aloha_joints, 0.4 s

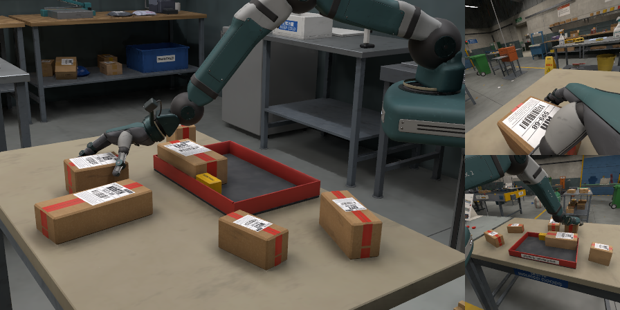R joints -24 64 79 -22 65, 742 351 921, 28 73 -63, 93 -37 -1, 96, tips 17 -18 120, 21 112 121, 4 107 125. Torso joints 702. Base. Camera 86 1406 1358, 29 -90 -32, -95 -31 1
[-0.427, 1.117, 1.377, -0.392, 1.126, 1.00, 0.017, -0.018, 0.120, 0.021, 0.112, 0.121, 0.004, 0.107, 0.125, 0.702, 0.000, 0.000, 0.000]

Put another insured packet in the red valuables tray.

[-0.427, 1.114, 1.358, -0.336, 1.074, 1.00, 0.015, -0.007, 0.123, 0.021, 0.104, 0.124, 0.004, 0.105, 0.125, 0.702, 0.000, 0.000, 0.000]
